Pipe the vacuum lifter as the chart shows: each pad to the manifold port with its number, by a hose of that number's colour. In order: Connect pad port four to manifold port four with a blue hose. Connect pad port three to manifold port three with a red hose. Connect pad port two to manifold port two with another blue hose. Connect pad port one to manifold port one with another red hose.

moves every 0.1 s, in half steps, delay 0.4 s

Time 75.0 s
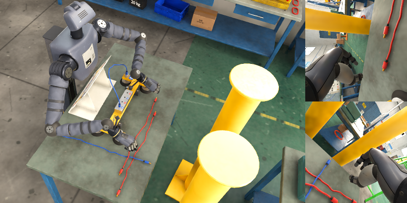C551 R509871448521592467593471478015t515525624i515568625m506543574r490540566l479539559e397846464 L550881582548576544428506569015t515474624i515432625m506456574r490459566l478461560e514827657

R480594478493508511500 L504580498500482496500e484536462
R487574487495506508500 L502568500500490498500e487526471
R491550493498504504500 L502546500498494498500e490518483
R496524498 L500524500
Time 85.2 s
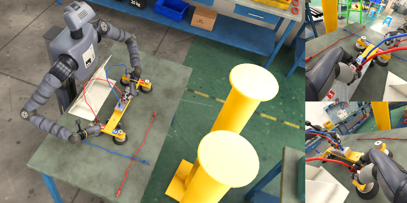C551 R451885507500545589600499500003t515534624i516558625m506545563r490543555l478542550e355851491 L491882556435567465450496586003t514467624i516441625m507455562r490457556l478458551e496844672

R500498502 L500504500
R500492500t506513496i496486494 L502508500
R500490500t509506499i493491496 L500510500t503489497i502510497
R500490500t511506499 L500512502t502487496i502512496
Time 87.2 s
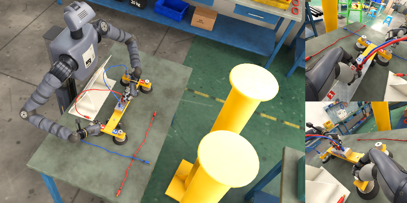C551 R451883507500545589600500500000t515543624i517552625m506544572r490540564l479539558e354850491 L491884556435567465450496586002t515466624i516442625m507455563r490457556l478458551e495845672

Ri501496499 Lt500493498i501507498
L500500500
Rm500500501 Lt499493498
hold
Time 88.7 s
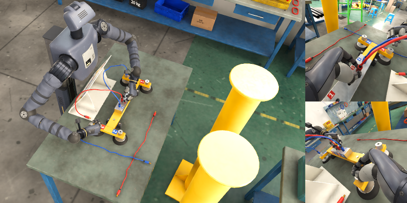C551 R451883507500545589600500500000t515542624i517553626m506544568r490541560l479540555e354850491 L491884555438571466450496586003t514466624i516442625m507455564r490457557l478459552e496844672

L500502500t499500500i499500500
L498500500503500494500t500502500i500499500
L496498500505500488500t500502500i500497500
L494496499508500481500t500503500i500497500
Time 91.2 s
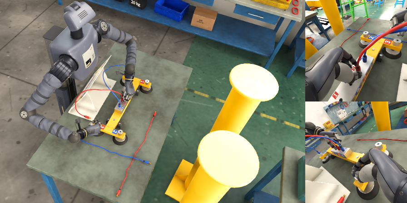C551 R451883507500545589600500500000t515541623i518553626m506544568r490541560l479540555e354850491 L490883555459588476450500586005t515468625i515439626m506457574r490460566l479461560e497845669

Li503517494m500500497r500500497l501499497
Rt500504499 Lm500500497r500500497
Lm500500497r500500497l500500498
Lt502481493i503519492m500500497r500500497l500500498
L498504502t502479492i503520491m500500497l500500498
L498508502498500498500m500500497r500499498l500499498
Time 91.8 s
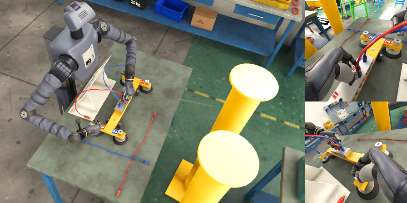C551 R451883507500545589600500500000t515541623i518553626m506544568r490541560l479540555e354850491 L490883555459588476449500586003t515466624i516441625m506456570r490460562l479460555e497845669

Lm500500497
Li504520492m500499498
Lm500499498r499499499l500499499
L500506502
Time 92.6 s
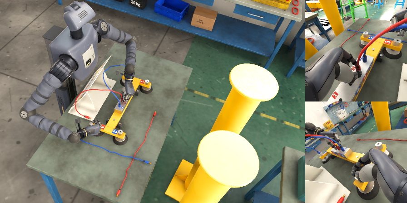C551 R451883507500545589600500500000t515541624i518553626m506544568r490541560l479540555e354850491 L490883556460588475449501586002t516465623i518440625m506455563r490459557l478459551e496846669

L497522506496500498500t503468485
L499526506498500498500
L499530506498500498500
L499532506
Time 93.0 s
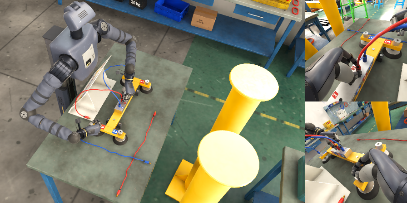C551 R451883507500545589600500500000t515541624i518553626m506544568r490541560l479540555e354850491 L490883556460588474450503587002t516465623i517441625m506455562r490457556l478458551e496845670

L499532506
L497528506502500500500
L497528506
hold
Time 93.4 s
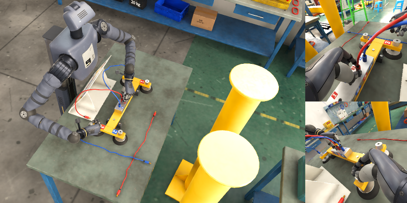C551 R451883507500545589600499500000t515541624i518553626m506544568r490541560l479540555e354850491 L490884556462588471450508586001t517464623i516440625m506455562r490457556l478458551e494846672

hold
hold
hold
hold
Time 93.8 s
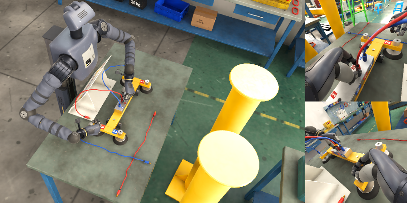C551 R451883507500545589600499500000t515541624i518553626m506544568r490541560l479540555e354850491 L490885556463587469450509586001t517464623i516440625m506455562r490457556l478458551e494846672

L498522502510498503500
L500514500514498505500t502472487i505531485
L500508498509500511500t502473488i505530486
L500504498505502515500t502474488i505529486
L502504500496502522500t503474489
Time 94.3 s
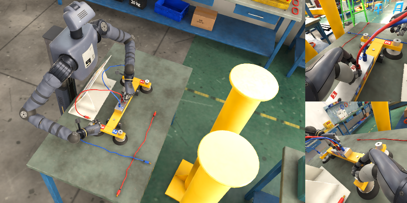C551 R451883507500545589600499500000t515541624i518553626m506544568r490541560l479540555e354850491 L490885556462588469450509586001t517464623i516440625m506455562r490457556l478458551e494846672

L502506502487500529500i505528487
L504508502483500532500t503475489
L504506502483500528500
L502500502490498519500i505527488
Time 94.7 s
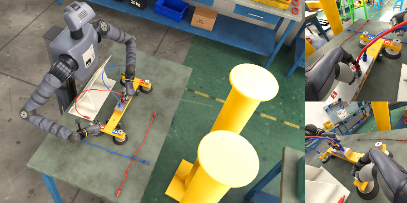C551 R451883507500545589600500500000t515541624i518553626m506544568r490541560l479540555e354850491 L490885556455585473450501587002t515464623i516440625m506455562r490457556l478458551e496845671

L500496500
Rt500503499 L500494500
hold
hold
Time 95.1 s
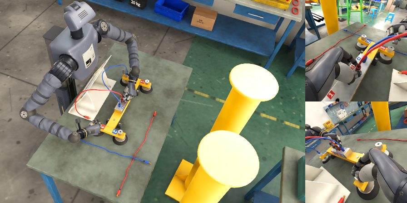C551 R451883507500545589600500500000t515541624i518553626m506544568r490541560l479540555e354850491 L491885556439571464450500587002t515464623i516440625m506455562r490457556l478458551e495844673

hold
hold
Lt506475490
L498494498
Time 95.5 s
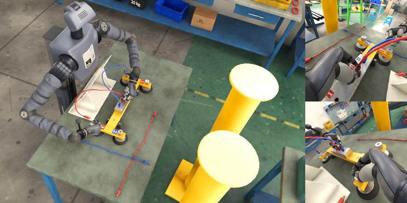C551 R451883507500545589600500500000t515541624i518553626m506544568r490541560l479540555e354850491 L491885556438570464450500586002t514464623i515440625m506455562r490457556l478458551e495844673

hold
L498494500
hold
hold
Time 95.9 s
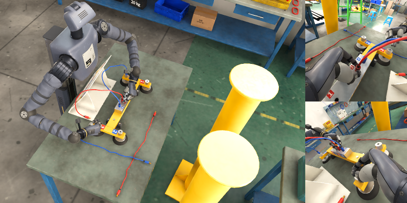C551 R451883507500545589600500500000t515541624i518553626m506544568r490541560l479540555e354850491 L491884556438570464449500586002t514464623i516440625m506455562r490457556l478458551e495844673

Lt503487495i502514495
Lt501500500i500501500
Lt500502500i500499500
Lt501502500i500498500
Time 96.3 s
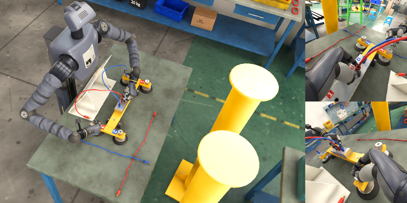C551 R451883507500545589600500500000t515541624i518553626m506544568r490541560l479540555e354850491 L490884556438570464450500586002t513465624i516440625m506455562r490457556l478458551e495844673

Lt501503500i500497500
Lt501507500i500493500m500500502r500501502l500501501
Li500495499m500503504r500503503l500502505
Li500497500m500500505r500501505l500501504
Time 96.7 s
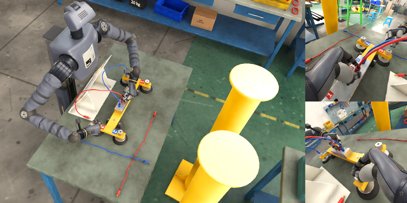C551 R451883507500545589600500500000t515541624i518553626m506544568r490541560l479540555e354850491 L490883555438569464450500586005t513467624i515438626m506455562r490457556l478458551e495844673

Lt501501500m500500506r500501503l501502504
Lm500500506r500500502l501501504
Lm500500505r500500502l501501504
Lm500501503r500500502
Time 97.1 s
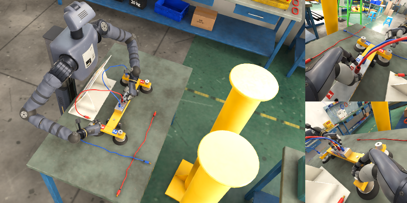C551 R451883507500545589600500500000t515541624i518553626m506544568r490541560l479540555e354850491 L490883556438569464450500586014t514474624i515433625m506457565r490459558l478460554e495844673

Lm500500502r500500502
Lm500500502r500500502
Lr500500502
Lr500500502
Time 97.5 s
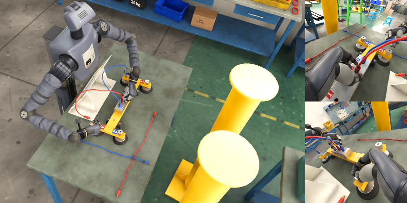C551 R451883507500545589600500500000t515541624i518553626m506544568r490541560l479540555e354850491 L490884556438569464450500586015t515474624i515432626m507457573r490459563l479461559e495844673

hold
L500502500
L500504500
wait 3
R496500502496496496500t500502499i500499499r499500501
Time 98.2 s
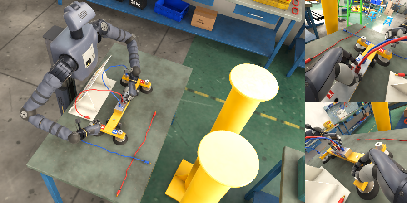C551 R451883507500545589600500500000t515541624i518553626m506544568r490541560l479540555e354850491 L490884556438569464450500586015t515474624i515432626m507457574r490459565l479461559e495844673

R491498505493490489500t500494500i499506500m500500503r500500502l500500502
R487498509487484485500t500485500i498514500m500500505r500498503l501499503
R483498510484478482500t500484500i498515500m500500505r500498503
R481496512484476480500t500489500m500500502r500499503l500500502
R481496512484476478500i499505500m500500501l500500502
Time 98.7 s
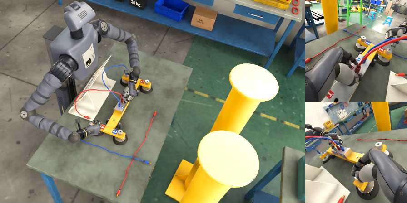C551 R451883507500546589600498501000t515541624i517553626m506544568r490541560l479540555e354850491 L490884556438569464450500586015t515474624i515432626m507457574r490459565l479461559e495844673

R481498512482476476500
R479498512482476476500r500501501
R479496514484476478500t500501500
R479496514484476478500
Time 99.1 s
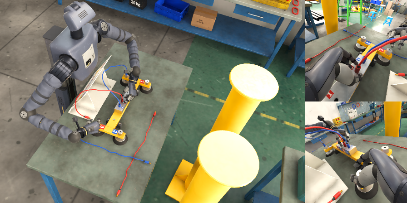C551 R447883509494556583598487517015t515526624i516568625m506544574r490539564l479539558e354850491 L490884556438569464450500586015t515474624i515432626m507457574r490459565l479461559e495844673

R479496514482476478500
R479498512482476478500t500500501
R479498514482476478500t500500501
R479498514482476478500
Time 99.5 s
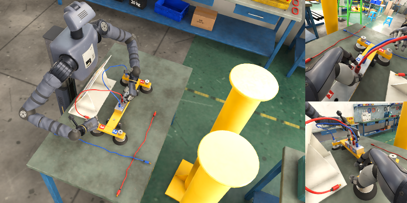C551 R442883512490569572588473538017t515525624i515569626m506544574r490540566l479539560e353849491 L490884556438569464450500586015t515474624i515432626m507457574r490459565l479461559e495844673

R479500514484476478500
R481504514484476478500
R482510518482476478500
R484516523482476478500
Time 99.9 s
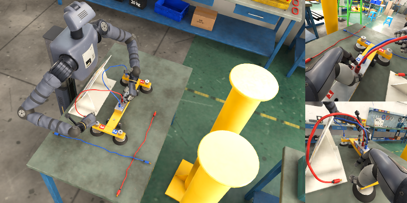C551 R438883514491578562576466555017t515525624i515569626m506544574r490540566l479539560e352848491 L490884556438569464450500586015t515474624i515432626m507457574r490459565l479461559e495844673

R486522525484476478500
R486526525484478478500
R486528525482478478500
R485530527482476478500
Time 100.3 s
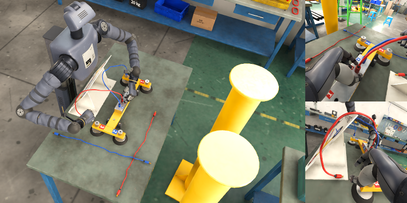C551 R433885517495588548557463574016t515525625i515569626m506544574r490540566l479539560e349846493 L490884556438569464450500586015t515474624i515432626m507457574r490459565l479461559e495844673

R487530527482476478500
R488530525482476478500
R486530525484478478500
R488526523486480481500
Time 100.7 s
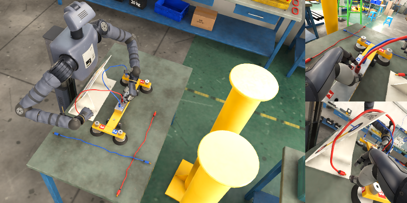C551 R431890521502593537540465585016t515525625i515569626m506544574r490540566l479539560e348846495 L490884556438569464450500586015t515474624i515432626m507457574r490459565l479461559e495844673

R490520517487484485500
R493514511491488491500
R497506506496494496500
hold
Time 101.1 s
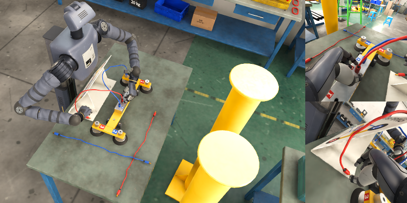C551 R429897527512596526518472594016t515525625i515569626m506544574r490540566l479539560e346845498 L490884556438569464450500586015t515474624i515432626m507457574r490459565l479461559e495844673

hold
R502518502500498500500
R506536505500496500500
R508538505
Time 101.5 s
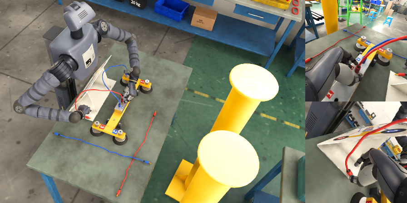C551 R427900529517596521508478597016t515525625i515569626m506544574r490540566l479539560e344845499 L490884556438569464450500586015t515474624i515432626m507457574r490459565l479461559e495844673

R508530505
R504516504
hold
hold
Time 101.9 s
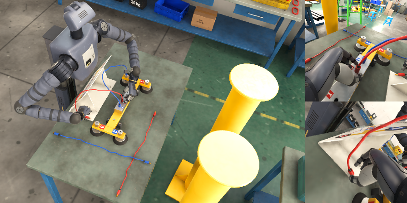C551 R428904530517596521506478597016t515525625i515569626m506544574r490540566l479539560e346846499 L490884556438569464450500586015t515474624i515432626m507457574r490459565l479461559e495844673

R500500500t500505500i500497500
Ri500496500
Rt500505500i500496500
Rt500505500i500496500
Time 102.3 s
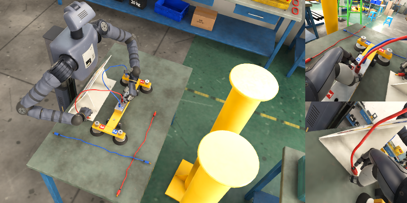C551 R429908531517596521506478597016t515525625i515569626m506544574r490540566l479539560e347848499 L490884556438569464450500586015t515474624i515432626m507457574r490459565l479461559e495844673

Rt500505500i500496500
Rt500505500i500496500
Rt500505500i500496500
Rt500504499i500497499
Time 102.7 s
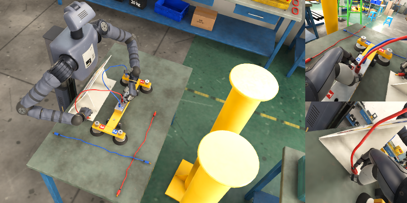C551 R429908530517596521506478597009t515531625i515566626m506544574r490540566l479539560e347848499 L490884556438569464450500586015t515474624i515432626m507457574r490459565l479461559e495844673

Rt501512496i502488496m500500498r500500498l500500498
Rt502519492i504480492m500500497r500500497
Rt502522491i504478491m500500497r500500497l501500497
Ri503478491m500500497r500500497
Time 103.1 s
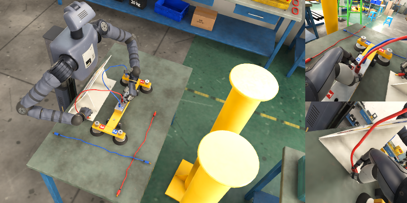C551 R429908530517596521506478597003t515535625i515563626m506544574r490540566l479539560e347848499 L490884556438569464450500586015t515474624i515432626m507457574r490459565l479461559e495844673

Ri503477491m500500497r500500497l501501497
Rt503521491m500500497r500500497
Rm500500497r500500497l500500498
R500496498i504478491m500500497r500500497l500500498
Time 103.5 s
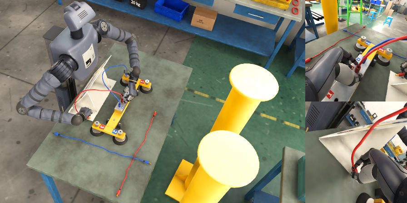C551 R429908530517596521506478597001t515537624i516561625m507544571r490540563l479539557e347848499 L490884556438569464450500586015t515474624i515432626m507457574r490459565l479461559e495844673

R497478492502504504500
R495462485505508509500m500500497r499501498l500501498e493488493
R498456478509516515500e493490493
R499458474512522519500
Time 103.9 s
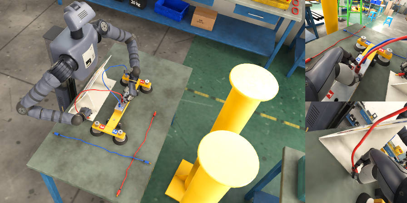C551 R429908530517596521506478597001t515536624i515561625m507544567r491540559l479540554e347848499 L490884556438569464450500586015t515474624i515432626m507457574r490459565l479461559e495844673

R501460470512526523500m500501499r500502499l500501499
R501462470514526523500
R501462472514526523500
R501462472514526523500
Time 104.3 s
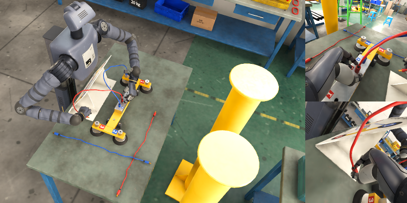C551 R428900527511596524516474595001t515536624i515561625m507544564r490541557l479541552e346846498 L490884556438569464450500586015t515474624i515432626m507457574r490459565l479461559e495844673

R501462472512526523500
R501462470512526523500
R505464472514526521500
R509468475514526521500
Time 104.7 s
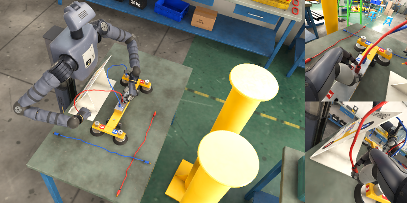C551 R428890520499594534542469585002t515536624i515561625m507545563r490542556l478542551e345844495 L490884556438569464450500586015t515474624i515432626m507457574r490459565l479461559e495844673

R516472477514526523500
R524474480514526523500
R534478485514526523500
R540482486512526523500
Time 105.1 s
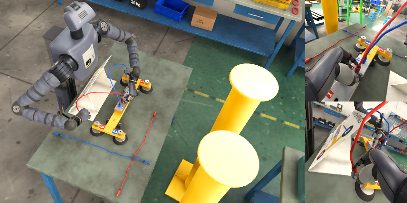C551 R428883515492590543560470574002t515536624i516561625m507545563r490542556l478542551e345842494 L490884556438569464450500586015t515474624i515432626m507457574r490459565l479461559e495844673

R541484488512526521500
R541486488512526521500
R541486488514526523500
R541486488514528523500
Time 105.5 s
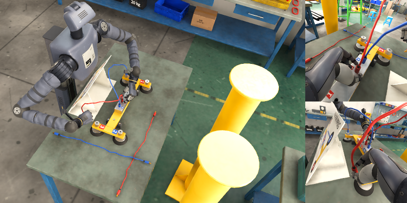C551 R434878512486583554578475558002t515536624i516561625m507545563r490542556l478542551e347842490 L490884556438569464450500586015t515474624i515432626m507457574r490459565l479461559e495844673

R541486490512528521500
R541490490512526521500
R531514491510522519500
R521538494509518515500
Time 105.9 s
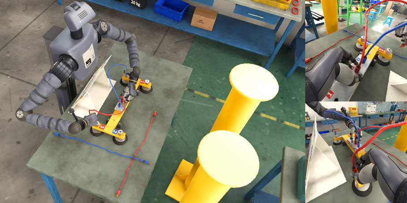C551 R443874509484574565591485539002t515536624i516561625m507545563r490542556l478542551e352843485 L490884556438569464450500586015t515474624i515432626m507457574r490459565l479461559e495844673

R510546497505512509500
R502542500502506504500
R500526500
R500510500
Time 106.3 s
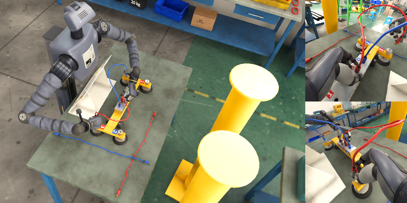C551 R450875508486566573598497522002t515536624i516561625m507545563r490542556l478542551e357844481 L490884556438569464450500586015t515474624i515432626m507457574r490459565l479461559e495844673

R500502500500500500500
hold
hold
Rt504521492
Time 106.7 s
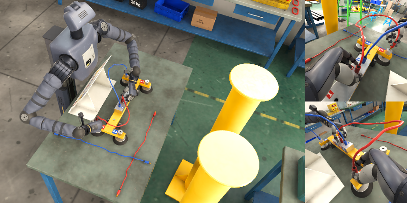C551 R451882507487564575598500518002t515536624i516561625m507545563r490542556l478542551e357847483 L490884556438569464450500586015t515474624i515432626m507457574r490459565l479461559e495844673

hold
hold
hold
hold
